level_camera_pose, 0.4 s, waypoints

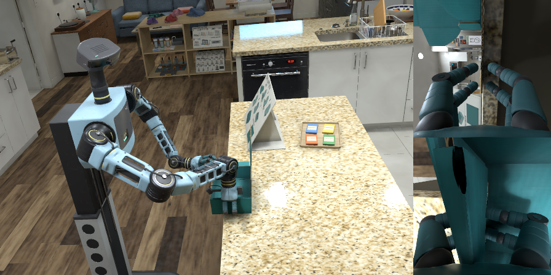R -7 1058 1320, -1 99 -15, 7 15 99, 2, tips 19 -9 107, 19 10 106, -19 9 106, -19 -9 107. L -53 1053 1691, 94 0 -34, 0 100 0, 14, tips 19 17 130, 19 -14 129, -19 -15 129, -19 15 129. Base. Camera 1969, -5 46 88, 99 10 0
R498764580499599485507515599002t500500500i500500500m500500500r500500500 L487763673594500466500600500014t500500500i500500500m500500500r500500500 B500500500

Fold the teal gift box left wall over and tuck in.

R498767580499599484507516598000t500512491i500483486m500483486r500519483 L491763673594500466500600500011t500498502i500500502m500500502r500500502
